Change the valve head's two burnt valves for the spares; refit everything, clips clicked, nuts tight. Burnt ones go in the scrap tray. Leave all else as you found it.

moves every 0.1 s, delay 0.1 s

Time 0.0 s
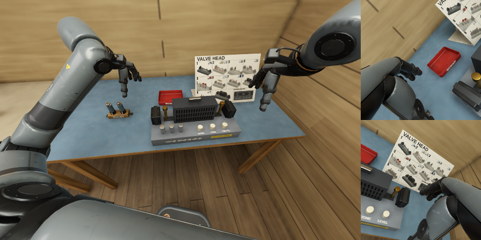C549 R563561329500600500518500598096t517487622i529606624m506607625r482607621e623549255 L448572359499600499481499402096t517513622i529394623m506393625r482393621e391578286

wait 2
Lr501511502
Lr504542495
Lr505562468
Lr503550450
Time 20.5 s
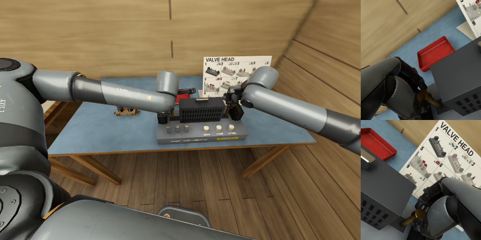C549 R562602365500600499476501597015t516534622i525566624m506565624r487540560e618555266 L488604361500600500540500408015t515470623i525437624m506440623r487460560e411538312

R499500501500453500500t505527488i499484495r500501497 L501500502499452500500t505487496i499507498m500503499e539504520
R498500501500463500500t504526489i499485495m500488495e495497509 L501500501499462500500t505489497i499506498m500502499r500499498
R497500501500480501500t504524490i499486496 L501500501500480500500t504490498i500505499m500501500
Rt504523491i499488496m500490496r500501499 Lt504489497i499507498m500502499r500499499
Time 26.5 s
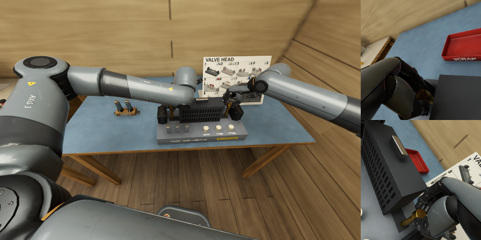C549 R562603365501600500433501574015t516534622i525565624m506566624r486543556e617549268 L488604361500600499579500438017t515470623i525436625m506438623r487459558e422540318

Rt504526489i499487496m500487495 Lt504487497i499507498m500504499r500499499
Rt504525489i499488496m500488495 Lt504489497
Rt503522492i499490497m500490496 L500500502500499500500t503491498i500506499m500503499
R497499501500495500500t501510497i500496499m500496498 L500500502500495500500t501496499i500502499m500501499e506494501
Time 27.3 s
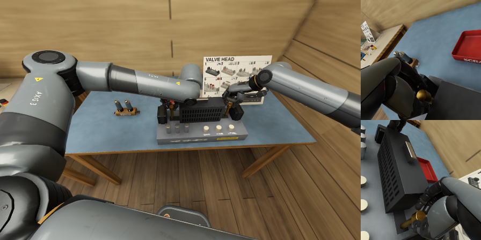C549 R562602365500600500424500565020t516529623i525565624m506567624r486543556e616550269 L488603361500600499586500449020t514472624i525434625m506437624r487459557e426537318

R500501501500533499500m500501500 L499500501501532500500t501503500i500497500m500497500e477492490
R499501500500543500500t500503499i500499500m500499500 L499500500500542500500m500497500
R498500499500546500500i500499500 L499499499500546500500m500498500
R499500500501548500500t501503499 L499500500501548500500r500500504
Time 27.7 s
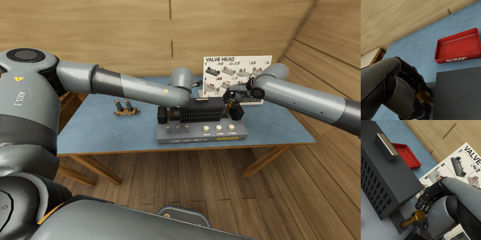C549 R562602365500600499462501593021t515529623i525566624m506568624r486543556e618548266 L488603361500600499553500415027t515475624i526431625m506433624r487459557e418535315

R499500500501552500500e491516514 L499500501501551500500t501500500i500501500m500499501r500501505
R500500500501555500500t501502499 L499501500500554500500r500501506
R501500500501556499500e477510531 L500500500500555500500r500501506
R501500500500555499500t501499501i500501500r500498507 L500499500500554499500t501497500i500502500m500501500r500500505
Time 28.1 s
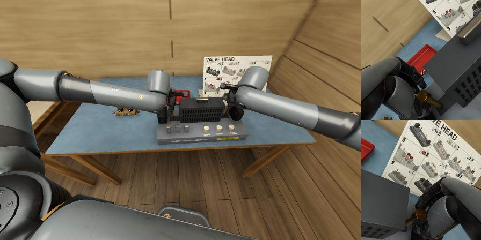C549 R562602365498600500536501593020t516531622i525567624m506568624r486543556e615553271 L488604361499600499479499402027t516475624i525432625m506432625r487460563e403534305

R500499500500542499500t502512497i499493498m500493497r500498509 L499498501501541499500t501494500i500505500m500505500
R500499499500525499500t503525491i499486496m500486495r500499505 L500498501501524499500t501496499i500502499m500502499
R501499498500512499500t504531486i499482494m500483493r500501498 L501499500500511499500t501487496i500506498m500505498r500500498
R502499498500503499500t504529487r500500497 L501499500500503499500t502475491i499511496m500510495r500500497
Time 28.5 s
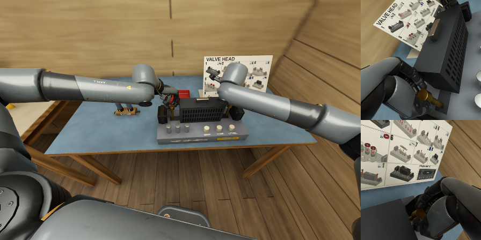C549 R562602365499600501578500562015t517534622i525566624m506566624r487541562e605556282 L488603361500600500433500426020t517472623i525435624m506436623r487460566e396532298

R502499499499484499500t504529486i499482494m500483493r500500497 L500499499500484500500t504465485i499516495m500514494r500500497
R502500499499464499500r500501497 L501499500499462500500t504466484i499516494r500500497
R502500499500450500500r500501497e529490467 L502499501500449500500t505466484i498519493m500512495r500500497
R502500500500445500500 L501499501500444499500t505467485i499518494r500500497
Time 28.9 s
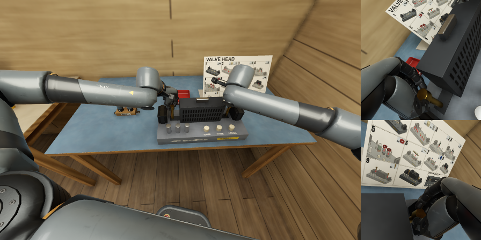C549 R562602365500600500544500590015t517535622i525566624m506566624r487542558e613554274 L488603361499600500471499404015t516469623i525436624m506439622r487460562e400535302

R501500501500445500500 L501499501500445499500t505469487i499517495m500511496r500500497
R501500501500448500500t504528487m500484493r500501499e513487481 L502499502500448500500t505473490i499513496m500509497
R501500501500450500500t504527488i499484495m500485494 L502499502500450500500t505479493i499510497m500505498r500499497
R500500501500453500500i499485495 L501500502500453499500t505484495i499507498m500503499e539504521
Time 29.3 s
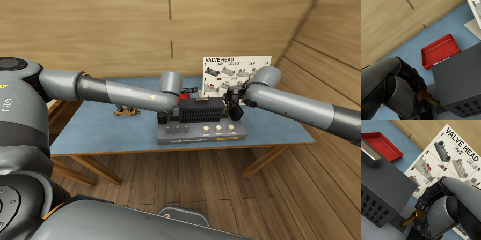C549 R562603365500600499469501595015t517534622i525565624m506566624r486543557e618550266 L488604361500600500546500411015t515470623i525436624m506440623r487459559e413539313

R499500501500456500500t503524490i499487496m500487495 L501500502500455499500t504488497i500505499m500501500
R498500502500465501500t501511496i500494498m500494498e494499510 L501500502500464500500t502494499i500502499r500500501e529501512
R497500502500477501500t500499500i500501500m500500499 L501500502499476500500t499500500i500501500m500501500r500501501e522492507
R497500501500488500500m500501500 L500500501500488500500t500501500i500499500m500499500
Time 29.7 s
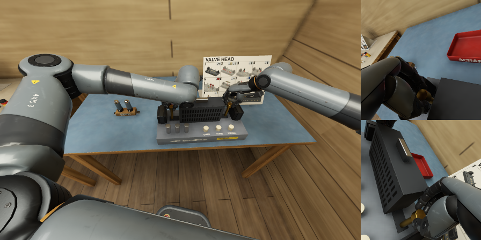C549 R562602365500600500427499568017t516531622i525565624m506566624r486543557e617549269 L488603361500600500584500446018t514471623i525436624m506439623r487459558e425538318

Rt500501499i500503500m500503500 Lt501501500i500498500
R500501501499512499500t500501499 L500500501500511500500t501501500i500498500m500498500
R500501501499530499500t501502499i500501500m500501500 L500500501500529500500t501503500i500497500m500496500
R499500499500541500500i500499500m500499500e506499490 L499500500500541500500t500503499i500498500e470492486
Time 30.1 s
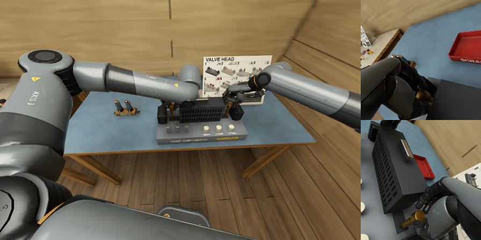C549 R562602365501600499439501579022t516529622i525567624m506568624r486543557e617547267 L488603361500600500574500433023t515474623i525433625m506436623r487460558e422536316

R498500499501544500500t501503500i500498500 L499500500500544500500i500500499e465497483
R499500499501546500500 L499499500500545500500t501501500i500501500r500500504
R500500501501549500500t501503500 L499500500500548500500i500500501m500499501r500500505
R500501501501554500500m500499500 L499501500501553500500t501499501i500499501m500498501r500500506
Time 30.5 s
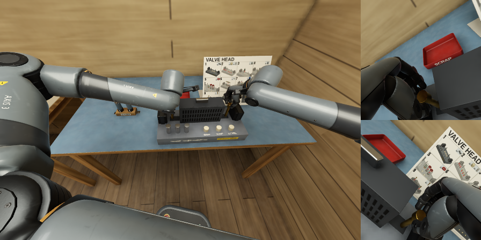C549 R562602365500600499492501600020t517530622i525566624m506568624r486543557e618549266 L488603361499600499525500403026t515476623i525433624m506434623r487460560e411536311

R500500500501556500500 L499501500501555500500i500499500r500500504e468494472
R500499500500556499500t500502499 L499500500500555500500t501499500r500500503
R501499499500546499500t501509498i500496499m500494498r500497509 L501498500500545499500t501495500i500505500m500504501r500500502
R501499499500530499500t502522493i499489497m500488495r500498506 L501498501500529498500t501495500m500504500
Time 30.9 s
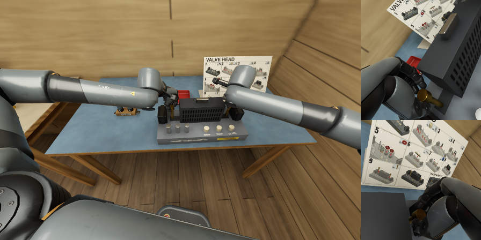C549 R562602365499600500565501576019t517532622i525567624m506568624r486543557e611553277 L488604361498600500448499414026t516475623i525432625m506432624r487460566e398533300

R502499498500516499500t504531486i499483494m500482492r500500502e489500511 L501498500500515499500t500498500i500502500m500502500
R502499498500507499500i499483494r500500497 Lt501491497i500503498m500502498r500500499
R503499498500491499500i498482494m500481492r500500497 L500500499500490500500t502479493i499509496m500508496r500500497
R503499498500469499500r500500497 L500500499500468500500t503470488i499514495m500512494
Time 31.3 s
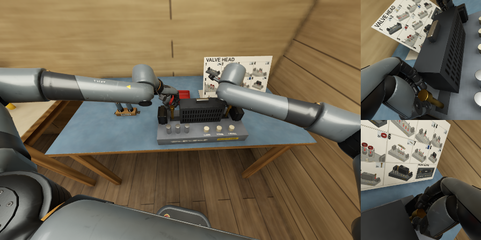C549 R562602365499600500575501566015t517535622i525566624m506567624r487541560e606555281 L488604361500600500437500423017t517471623i525436624m506438623r487460565e397533298

R503499499500454499500e527493470 L502499500500453500500t504467485i499517494m500512494r500500497
R503500499500446500500t503528487m500482492r500501498 L502499501500445499500t505468486i499518494r500500497
R503500500500445500500 L502499501500444499500t506467485i498519493m500512495r500500497
R502500501500447500500t503526488i499484495m500484493r500501499e516488478 L501499501500446500500t507469487i499517494m500511496r500500497
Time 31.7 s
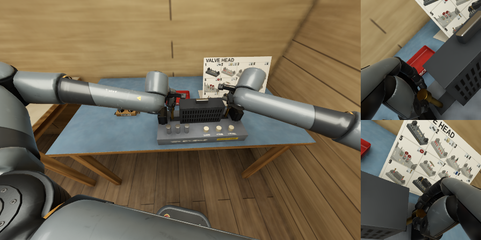C549 R562603365500600499521501598015t517535622i525565624m506567624r487542558e614553272 L488605361500600499496499400015t515469623i525436624m506440622r487460562e401536304

R501500501500449500500t503525489i499485495r500501499e508483487 L502499502500449500500t507472489i499515495m500509496r500500497e540506526
R501500502500453500500t503524490m500485494 L502499502500453500500t506476491i499512496m500507497
R501500502500455500500i499487496 L502499502500455500500t506480493i499510497m500505498r500499498
R499500502500464501500t503523490m500486494 L501500502500464500500t506484496i499508498m500503499
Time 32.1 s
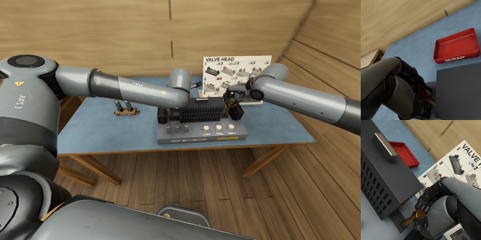C549 R562602365501600499451501587015t517534622i525564624m506566624r486543557e618547266 L488603361500600500563500422015t515470623i525436624m506440622r487460558e416538315

R499500502501481501500t502523491i499488496m500487495 L501500502500481500500t505486496i499507498r500499499
Rm500488495 Lt505486496i499508498m500503499r500499499
R498500501500499500500i499489497 Lt505487497m500503499r500499499
Lt505484495i499510497m500504498r500499499
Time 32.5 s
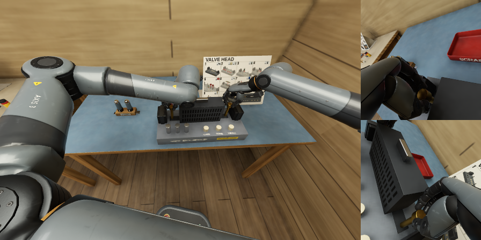C549 R562602365500600500431500572015t516533622i525564624m506566624r486543557e617547268 L488603361500600500580500440016t516470623i525436624m506440623r487458557e423540318

Lt505482494
R498500502500498500500t502513496i500494498m500493498 L501500502500497500500t503490497i499506498m500502499e505493501
R498500502500492500500t500501500i500499500m500499500 L501500502500491500500t500499500i500501500m500501500e509489502
R498500501500490500500t500499500i500501500m500501500 L500500502501490500500t500501500i500499500m500499500e510490502
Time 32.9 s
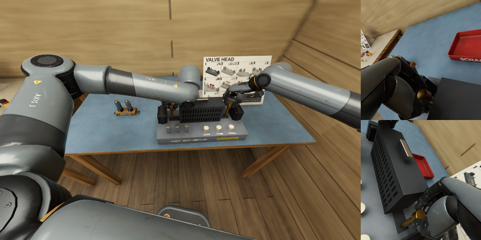C549 R562602365500600500429500570016t516532623i525564624m506566624r486543557e617548268 L488603361499600499582500443016t516470623i525435624m506439622r486458556e424539318

R498500501500494500500i500502500m500502500 L500500502500494500500t501502500i500498500m500498500
R499501501500506500500t500500499i500503500m500503500 L500500502500506500500t501502500i500498500m500497500
R500501501500525500500i500502500 L500500501500524500500i500498500
R500501500500538500500i500500499m500499500 L499500500500538500500t500501500m500498500
